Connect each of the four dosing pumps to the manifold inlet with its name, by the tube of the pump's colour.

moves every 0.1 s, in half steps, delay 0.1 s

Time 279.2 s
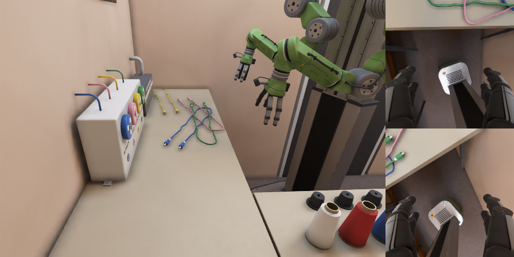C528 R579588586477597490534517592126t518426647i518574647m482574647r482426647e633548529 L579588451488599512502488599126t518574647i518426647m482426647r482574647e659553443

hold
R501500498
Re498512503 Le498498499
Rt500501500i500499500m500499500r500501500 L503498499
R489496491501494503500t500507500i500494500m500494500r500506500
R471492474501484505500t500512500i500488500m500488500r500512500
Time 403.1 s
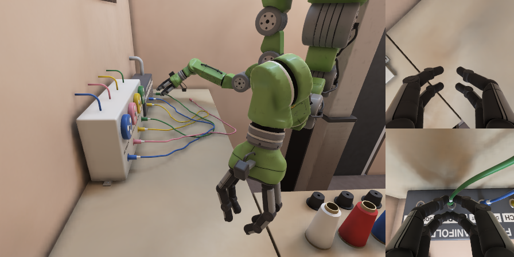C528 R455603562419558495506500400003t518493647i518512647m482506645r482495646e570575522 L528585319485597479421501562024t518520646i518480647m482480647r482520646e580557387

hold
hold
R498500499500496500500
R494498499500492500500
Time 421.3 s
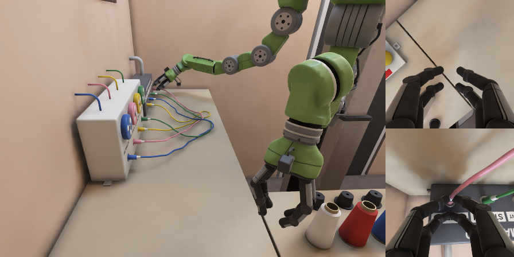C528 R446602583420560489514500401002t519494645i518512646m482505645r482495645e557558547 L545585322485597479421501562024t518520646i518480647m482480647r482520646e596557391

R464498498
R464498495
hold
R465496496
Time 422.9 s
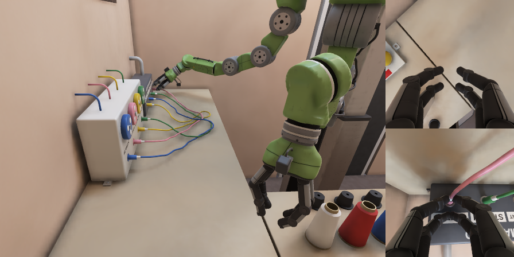C528 R445602583420558489514500401002t519493645i518512646m482506645r482495645e558560546 L545585322485597479421501562024t518520646i518480647m482480647r482520646e596557391

R499496502t499483502i500513501r500483502
R503488502t500490501i500512501m500511502
R506468501500500496500t500497501i500504501r500490503
R513452501502500489500t500501500r500491502
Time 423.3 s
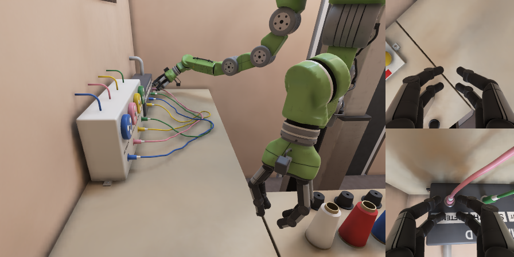C528 R445602583420558489514500401028t518477646i518521646m482520646r482484645e559560546 L545585322485597479421501562024t518520646i518480647m482480647r482520646e596557391

R534438501502500485500r500493501
R556432503504500481500i500499500r500498500
R579440504504500481500r500502500
R594454506501500482500
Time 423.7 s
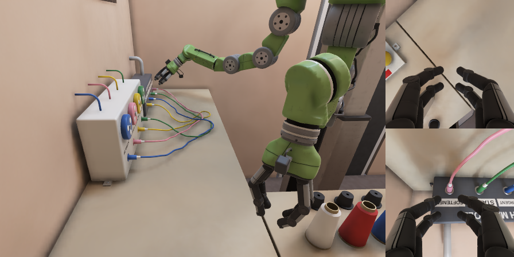C528 R452590584426566490514501401031t518477646i518524647m482523646r482474647e560557545 L545585322485597479421501562024t518520646i518480647m482480647r482520646e596557391

R600468507501500482500
R595478507501500482500
R580486505500498484500
R562490504501498487500
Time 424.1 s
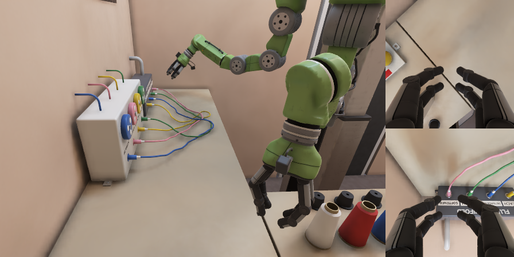C528 R472582585434575492513501401031t518477646i518524647m482523646r482476647e569558543 L545585322485597479421501562024t518520646i518480647m482480647r482520646e596557391

R536494502
R513498501
hold
hold
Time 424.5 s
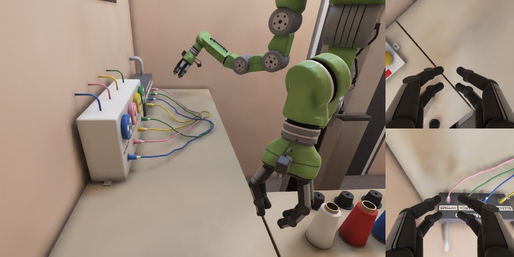C528 R480581586439579492514500401031t518477646i518524647m482523646r482477647e572557542 L545585322485597479421501562024t518520646i518480647m482480647r482520646e596557391

R503498499
hold
hold
R504496498
hold
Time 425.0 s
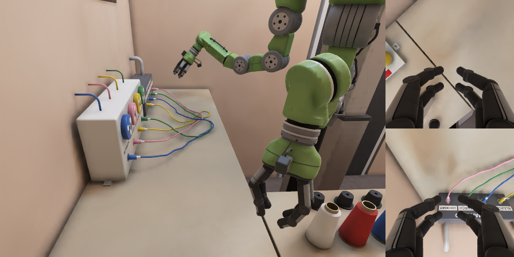C528 R480581586439579492514500401031t518477646i518524647m482523646r482477647e572557542 L545585322485597479421501562024t518520646i518480647m482480647r482520646e596557391

R503498499
hold
hold
hold
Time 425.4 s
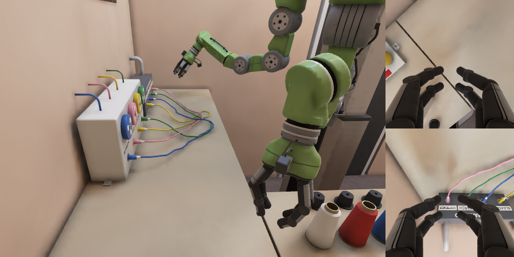C528 R480581585439579492514500401031t518477646i518524647m482523646r482477647e573557542 L545585322485597479421501562024t518520646i518480647m482480647r482520646e596557391

hold
hold
hold
hold
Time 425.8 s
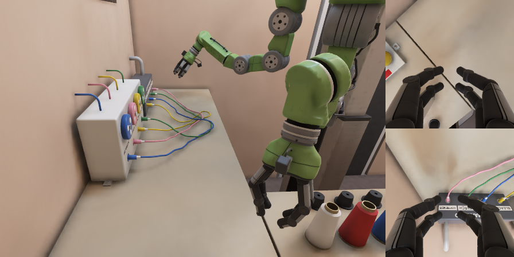C528 R480581585439579492514500401031t518477646i518524647m482523646r482477647e573557542 L545585322485597479421501562024t518520646i518480647m482480647r482520646e596557391

done
